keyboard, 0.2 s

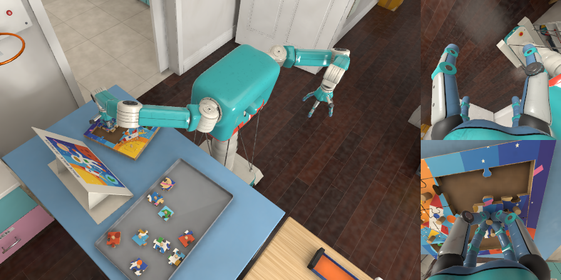R -453 1220 942, -1 100 1, -19 -1 98, 7, tips 0 -12 123, 9 0 122, 0 9 122, -11 0 123. L 574 1066 967, 0 100 0, -65 0 -76, 126, tips 0 73 123, 73 0 123, 0 -73 123, -73 0 123. Base. Camera 1277, 4 82 58, 100 -5 0

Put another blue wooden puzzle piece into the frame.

R> f7 x7
